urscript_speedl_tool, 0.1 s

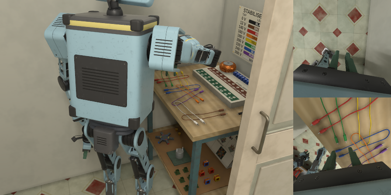R 138 767 1553, -5 99 -11, 100 5 7, 40. L -409 1208 1302, -25 97 -7, -14 4 99, 20. Base. Camera 1682, -1 52 86, 100 2 0

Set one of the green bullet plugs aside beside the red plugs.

speedl(in_tool([-0.007, -0.010, 0.072, -0.13, 0.27, -0.10]), a=5) # right
rq_move(163) # right
speedl(in_tool([0.000, 0.000, 0.000, 0.00, 0.00, 0.00]), a=5) # left
rq_move(208) # left
set_base([0.000, 0.000, 0.00])
